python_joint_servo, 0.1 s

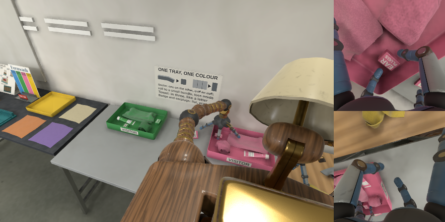R joints 58 94 -95 123 91 -83 -56, 572 -247 996, 0 0 -100, -50 86 0, 46, tips 0 -33 179, 146 0 158, 0 33 179, -146 0 157. L joints 16 83 -103 46 93 -76 31, 890 153 847, 0 0 -100, -100 0 0, 65, tips 0 43 179, 146 0 157, 0 -42 179, -145 0 158. Torso joints 317. Base. Camera -303 141 1908, 75 28 -60, 35 -94 -1
right.servo_j([1.017, 1.648, -1.651, 2.146, 1.585, -1.457, -0.975])
right.gripper.move(0.046)
right.move_thumb(0.000, -0.033, 0.179)
right.move_index(0.146, 0.000, 0.158)
right.move_middle(0.000, 0.033, 0.179)
right.move_ring(-0.146, 0.000, 0.157)
left.servo_j([0.277, 1.448, -1.792, 0.809, 1.627, -1.320, 0.543])
left.gripper.move(0.065)
left.move_thumb(0.000, 0.043, 0.179)
left.move_index(0.146, 0.000, 0.157)
left.move_middle(0.000, -0.042, 0.179)
left.move_ring(-0.145, 0.000, 0.158)
torso.move(0.317)
base.move(0.000, 0.000, 0.000)

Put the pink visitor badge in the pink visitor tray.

right.move_thumb(0.000, -0.033, 0.178)
right.move_middle(0.000, 0.032, 0.179)
right.move_ring(-0.146, 0.000, 0.158)
left.servo_j([0.299, 1.472, -1.770, 0.842, 1.632, -1.352, 0.529])
left.gripper.move(0.068)
left.move_index(0.147, 0.000, 0.157)
left.move_middle(0.000, -0.043, 0.179)
